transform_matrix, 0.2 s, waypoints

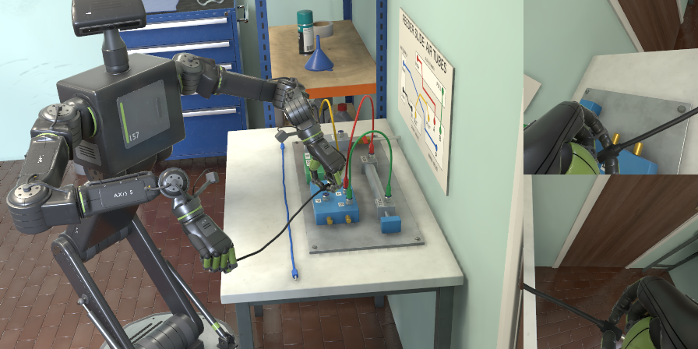R 529 -212 936, -8 0 -100, 100 -2 -8, 2, tips 18 34 106, 18 57 107, 7 45 63, -10 43 56, -22 42 51. L 523 219 932, -10 -1 -100, -100 0 10, 2, tips 17 -35 105, 18 -58 108, 7 -45 62, -10 -43 56, -22 -42 51. Base. Camera 1436 -1075 1802, -59 67 -46, 78 63 -8
right matrix: 0.019 0.996 -0.082 0.529 1.000 -0.019 0.004 -0.212 0.002 -0.082 -0.997 0.936; gripper: 0.002; thumb: 0.018 0.034 0.106; index: 0.018 0.057 0.107; middle: 0.007 0.045 0.063; ring: -0.010 0.043 0.056; little: -0.022 0.042 0.051
left matrix: 0.005 -0.995 -0.098 0.523 -1.000 -0.005 -0.006 0.219 0.005 0.098 -0.995 0.932; gripper: 0.002; thumb: 0.017 -0.035 0.105; index: 0.018 -0.058 0.108; middle: 0.007 -0.045 0.062; ring: -0.010 -0.043 0.056; little: -0.022 -0.042 0.051
base: 0.000 0.000 0.000

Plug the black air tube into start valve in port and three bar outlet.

right matrix: 0.019 0.997 -0.080 0.529 1.000 -0.019 0.004 -0.212 0.002 -0.081 -0.997 0.936; gripper: 0.001; thumb: 0.018 0.040 0.104; index: 0.020 0.050 0.103; little: -0.021 0.041 0.052
left matrix: 0.002 -0.995 -0.097 0.523 -1.000 -0.002 -0.007 0.219 0.007 0.097 -0.995 0.932; gripper: 0.000; thumb: 0.019 -0.039 0.104; index: 0.019 -0.050 0.104; ring: -0.010 -0.041 0.057; little: -0.021 -0.041 0.052
base: -0.015 -0.002 0.044
